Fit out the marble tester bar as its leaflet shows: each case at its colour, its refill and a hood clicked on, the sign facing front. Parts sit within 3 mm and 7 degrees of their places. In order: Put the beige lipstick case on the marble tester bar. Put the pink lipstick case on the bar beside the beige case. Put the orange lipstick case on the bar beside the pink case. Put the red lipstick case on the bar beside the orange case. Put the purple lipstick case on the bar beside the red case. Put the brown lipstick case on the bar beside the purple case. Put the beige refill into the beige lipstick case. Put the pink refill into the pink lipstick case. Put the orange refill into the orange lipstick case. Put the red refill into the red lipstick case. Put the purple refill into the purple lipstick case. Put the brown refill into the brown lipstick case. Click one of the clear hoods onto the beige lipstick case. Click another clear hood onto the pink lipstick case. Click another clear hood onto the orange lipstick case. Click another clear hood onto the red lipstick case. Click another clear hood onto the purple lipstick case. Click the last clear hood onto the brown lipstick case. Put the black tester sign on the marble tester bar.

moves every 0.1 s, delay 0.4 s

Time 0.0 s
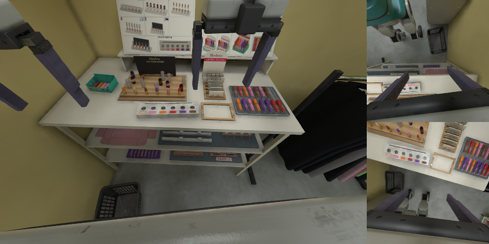C552 R524552324500600500600500509128e592497295 L424551304500600500400500491128e379489245 E495552

hold
B504500497
B514500489
B528499478
B541499469
R501502503 B550499461
R501501501 L501501502 B556498456
L501500501 B559497455
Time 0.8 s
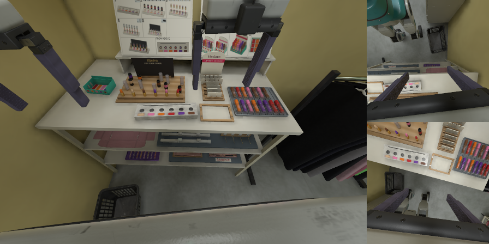C552 R524551324500600500600500509128e592497295 L424551305500600501400500491128e379489243 E495552

B558497456
B553498459
B545499464
B534499473
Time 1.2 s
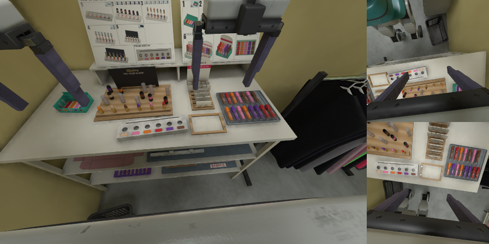C552 R524552324500600500600500509128e592497295 L424551305500600500400500491128e379489245 E495552

B521499483
R499499498 L499499497 B508500493
hold
hold
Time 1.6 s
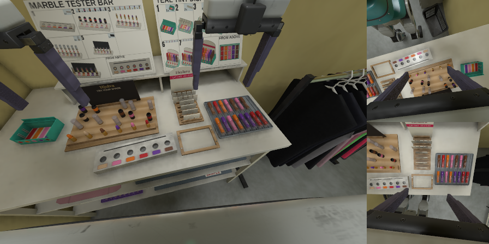C552 R524552324500600500600500509128e592497293 L424551305500600500400500491128e379489241 E495553

hold
hold
hold
hold
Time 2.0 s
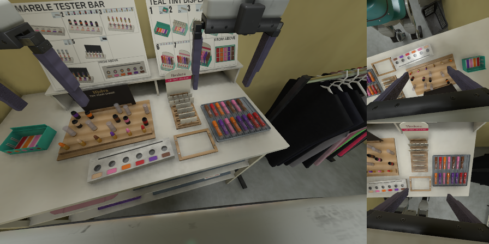C552 R524551324500600500600500509128e592497295 L424551304500600500400500491128e379489245 E495552

E502500
E519498
E549495
E580492
E600490
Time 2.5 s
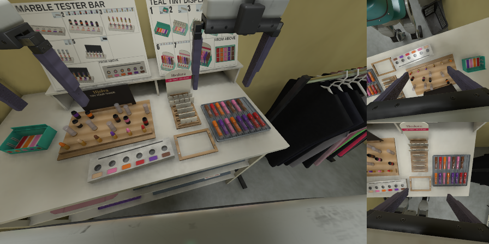C552 R524552324500600500600500509128e592497295 L424551304500600500400500491128e379489245 E495552

E601490
E581492
E549496
hold
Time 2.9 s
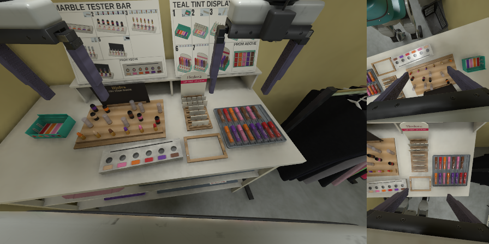C551 R539552318500600500600500491128e601497277 L437551316500600500400500508128e383489265 E505552

hold
hold
hold
hold
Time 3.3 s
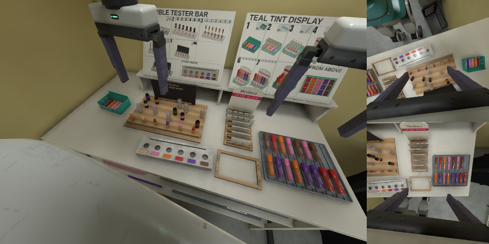C549 R567552297500600500589500455128e610498236 L472552332500600500410500544128e402490305 E526549

hold
R510500494
R522500488
R535500482
R544500477
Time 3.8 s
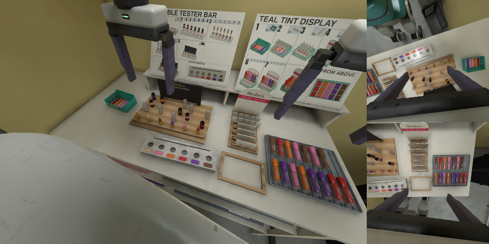C549 R569552295500600500588500453128e610498233 L475552333500600500412500547128e404490307 E528549

R547500475e517511463
R547500475e513510464
R543500476
R538500480
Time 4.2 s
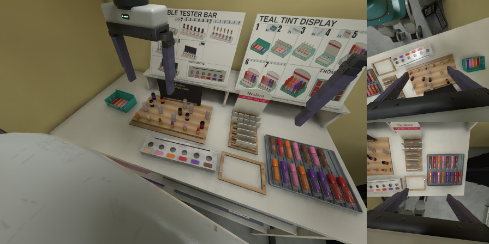C549 R581552288500600500588501453128e615501226 L475552333500600500412500547128e404490307 E528549

R530500484
R521500489
R511499495
hold
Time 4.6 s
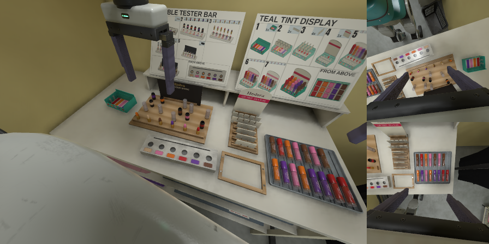C549 R601552278499600500588501453128e622506210 L475552333500600500412500547128e404490307 E528549

R500500500
hold
hold
L500500501
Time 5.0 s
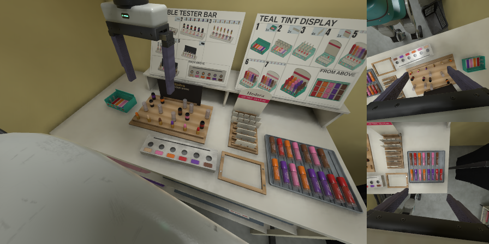C549 R608552274499600500588501453128e623509204 L475552333500600500412500547128e404490307 E528549

L499500504502500499500
L499501509503500497500
L498501513505500496500e491503496
L497500517507500495500e488503494
L497500521508500493500e486506493
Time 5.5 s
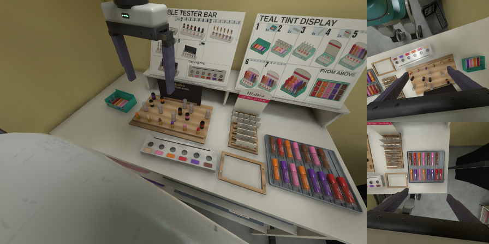C549 R608552274500600500588500453128e623509204 L475552333500600500412500547128e404490307 E528549

L497500525510500492500e484509492
L497498528512501492500e482512492
L497496531514502491500e480515491
L497496533516503490500e478518490
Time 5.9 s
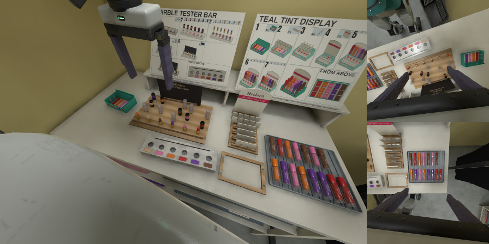C549 R608553274500600500588500453128e623509204 L474552341509599511412503547128e399493305 E528549

L497494534517504489500e478521490
L500491534519505489500e478524490
L503488532521506489500e480528491
L507484530522508488500e481533492
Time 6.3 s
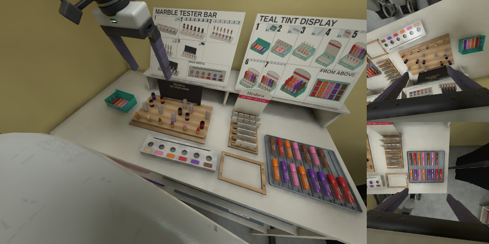C549 R608552274500600500588500453128e623509204 L472551353521594528413505550128e393497302 E528549

L512480526524509488500e484536494
L518476520526511488500e487539496
L526470513528513488500e492544501
L533464503530515487500
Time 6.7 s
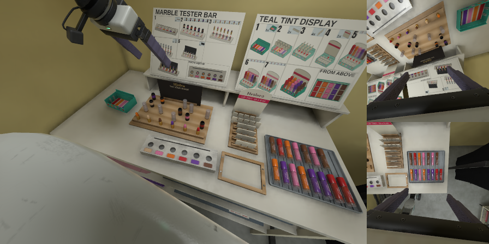C549 R608553274500600500588500453128e623509204 L473547368540577550419503559128e383508298 E528549

L539458491532517487500e502548507
L544450478536518487500e508547510
L546449467540518491500e515544515
L539459466543514499500e516533515
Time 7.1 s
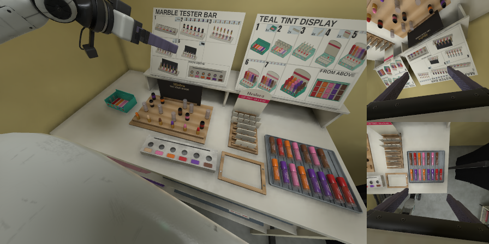C549 R608552274500600500588500453128e624509204 L483535375563542565431490572128e377525296 E528549

L530472474546507508500e513517513
L522488485549499516500e511505511
L516498493551494522500
L514503496551493524500
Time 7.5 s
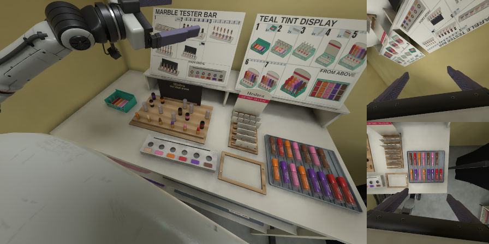C549 R608552274500600500588500453128e623509204 L502514364583496556448455573128e380544301 E528549

L514506495552492525500
L515508491554493525500e502491505
L517507485553496523500e502489505
L518505478548502519500e502488505
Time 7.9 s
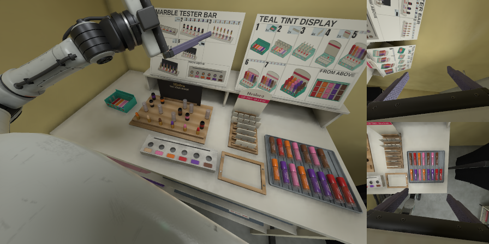C549 R608553274500600500588500453128e623509204 L511509358586480547469406516128e385548306 E528549

L518506471538510516500
L514509467529515514500
L509515467523517514500
L503523471520517516500
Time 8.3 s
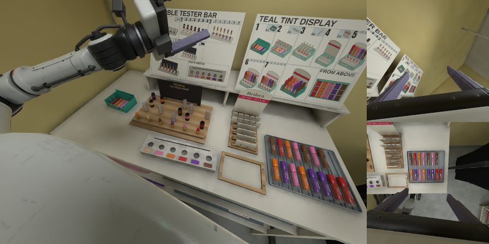C549 R608553274500600500588500453128e623509204 L519512352591477536504421439128e387545309 E528549

L497530477518516518500
Re500500500 L492537482516514520500e499487500
L486542488515513521500e499487500
Re499498500 L479544494514511522500e499488499
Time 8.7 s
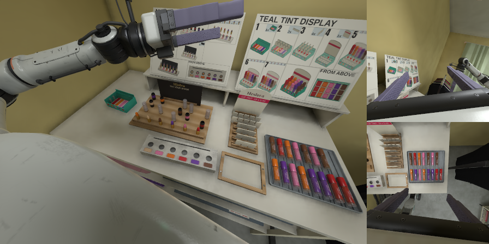C549 R608552274500600500588500453128e624509204 L524517338599489506500456410128e388539310 E528549

L473545500512509523500e499490498
L467543505510508524500e499491498
Re500499500 L463541509509506524500e499489498
L459538512508505524500e498490497
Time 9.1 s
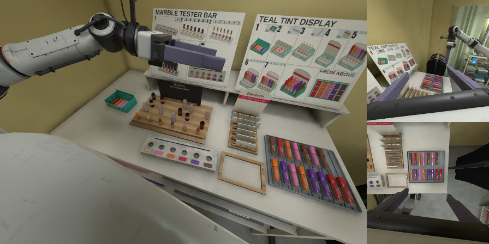C549 R608553274500600500588500453128e623509204 L518537331596525485489481402128e387533310 E528549

L455535513506503523500e499492497
L454531514505502523500e498493497
L453526514505502522500e500494499
L454523513505502522500e500493499
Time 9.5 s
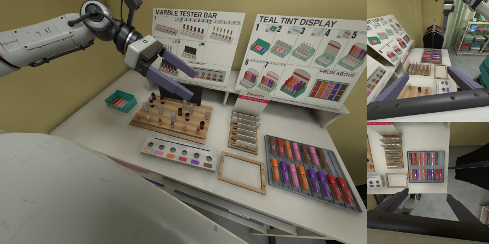C549 R608553274500600500588500453128e623509204 L504553334581555482485490402128e386530309 E528549

L456520511506503521500e501492500
L459516511506504520500e502491501
L462513511506504519500e503492502
L465510510506504518500e504490502
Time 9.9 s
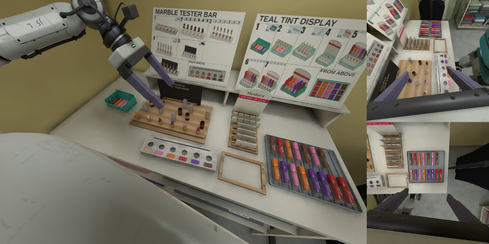C549 R608552274500600500588500453128e623509204 L483566341558580485485493401128e385527307 E528549

L468507510506505517500e504489502
L471503509505504516500
L474502508504503514500
L479500507504503511500
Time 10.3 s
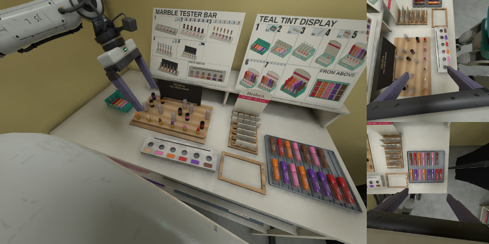C549 R608553274500600500588500453128e623509204 L464573346531595491481497402128e385524307 E528549

L483499505503502508500e501493499
L488499504502501506500
L492499503501501504500
hold
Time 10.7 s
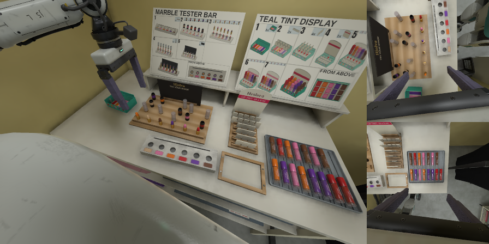C549 R608553274500600500588500453128e623509204 L451575350507600498476500403128e387520308 E528549

L499500500501500501500
hold
L500500500500500500500
hold
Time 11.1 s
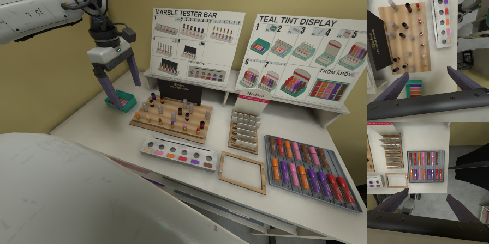C549 R608553274500600500588500453128e623509204 L447574351501600499474500403128e387519307 E528549

L502499504500499500460
L503497511500497500460
L505503520500495500460
L508517530500493500460
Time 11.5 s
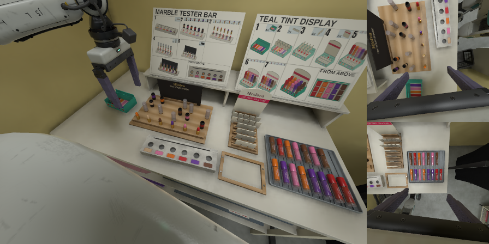C549 R608552274500600500588500453128e623509204 L447574351500600500474500403128e387519307 E528549

L509527535500492500460
L509530537501492500460
L509530537501492500460
L509529537501492500469
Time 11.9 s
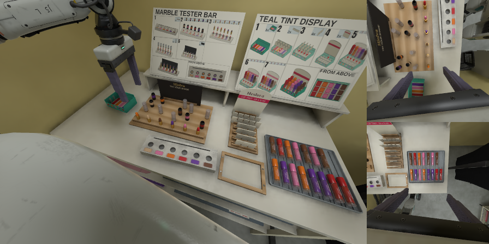C549 R608552274500600500588500453128e623509204 L449575358500600500480500402090e390516310 E528549

L509527533501493500500
L507524527501494500500
L504520518501496499500
L502515508
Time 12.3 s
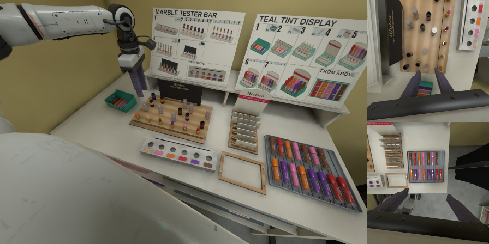C549 R608552274500600500588500453128e623509204 L453589374500600499493499400036e400515319 E528549

L500509502
L500503500501500500500
hold
L500500500
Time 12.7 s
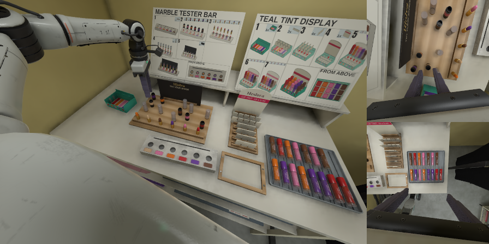C549 R608553274500600500588500453128e623509204 L455599384500600499500499400034e411518325 E528549

hold
hold
L500504498
L501508496
L501512498
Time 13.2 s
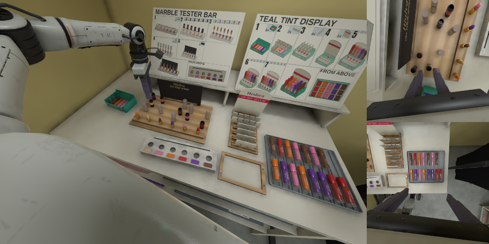C549 R608552274500600500588500453128e623509204 L455600384500600500500500400034e411519325 E528549

L500516499
L500519500
L500520500
L500517500
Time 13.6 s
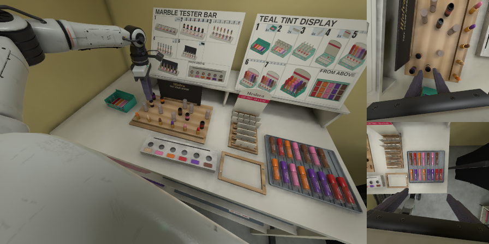C549 R608552274500600500588500453128e623509204 L456603384500600500500500400034e410520325 E528549

L500511500
L500505500
hold
hold
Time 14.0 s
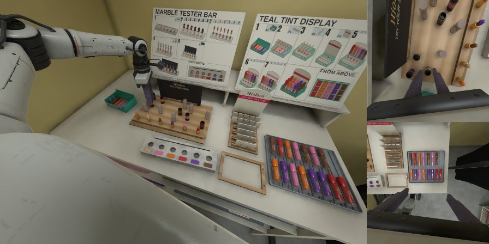C549 R608552274500600500588500453128e623509204 L455611383500600500500500400034e411523326 E528549

L500500500500500500479
hold
hold
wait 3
L500497500
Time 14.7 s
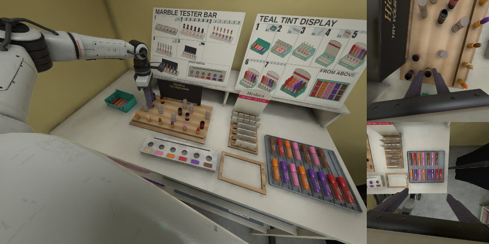C549 R608552274500600500588500453128e623509204 L456613383500600500500500400034e411524327 E528549

L500486500
L500473499
L501462492500502500500
L503457482500504500500
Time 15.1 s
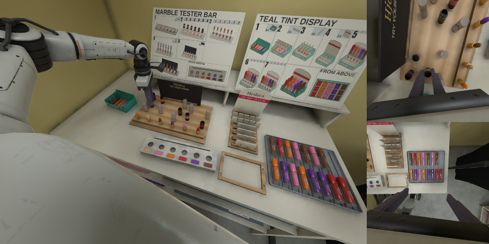C549 R608552274500600500588500453128e623509204 L456613383500600500500500400021e411524327 E528549

L505468467499505501500
L507484454499505501500
L508495448499505500500e476500484
L507499446499505500500e479501485
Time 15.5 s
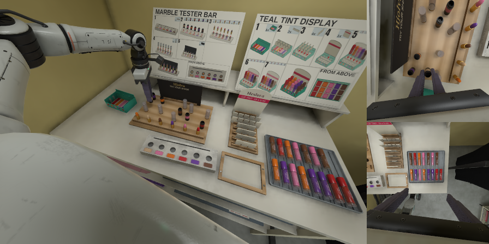C549 R608553274500600500588500453128e623509204 L456602382500600500499500400021e409520325 E528549

L508501445498505500500e482503487
L508501445498505500500e485504489
L508501445499505500500e488505491
L508502446499505500500e491503493
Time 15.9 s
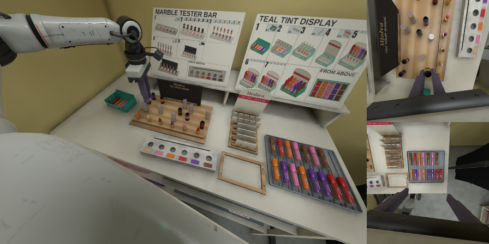C549 R608553274500600500588500453128e623509204 L459593364500600501491501400021e399518318 E528549

L508508449498505500500
L507516454498505500500
L504524469499505500500
L502527485
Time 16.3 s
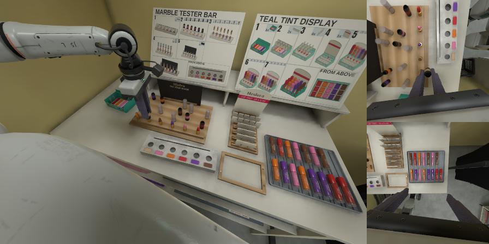C549 R608552274500600500588500453128e623509204 L462593340500600501483501401021e392520313 E528549

L501520495499501500500
L500512499
Le498507500
L500501500
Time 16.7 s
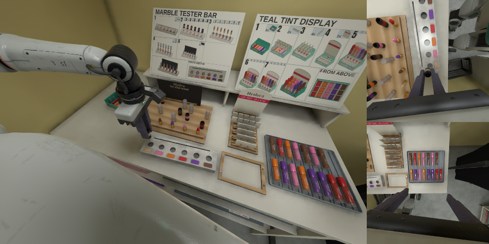C549 R608553274500600500588500453128e623509204 L465599321500600501476501403021e391522313 E528549

hold
hold
hold
L500501499
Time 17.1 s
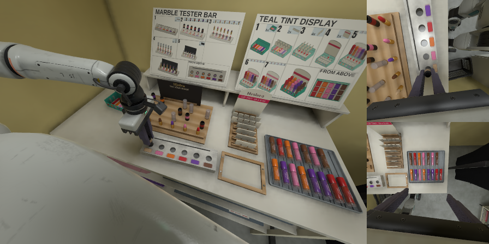C549 R608553274500600500588500453128e623509204 L465605320500600500475500403021e392524314 E528549

L500502499
L500504499
L500505500
L500505500
L500505500
